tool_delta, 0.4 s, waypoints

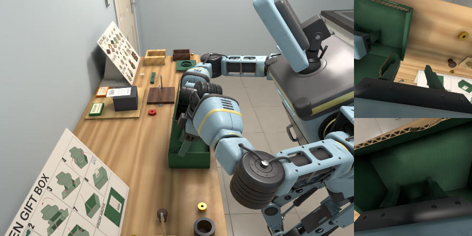R 7 714 899, -10 100 1, -9 0 -100, 70. L -5 593 721, -37 93 2, -5 0 -100, 64. Base. Camera 729, -2 56 83, 100 4 0

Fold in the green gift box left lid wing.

R498498516500498500500 L465452514500485501501 B500500500
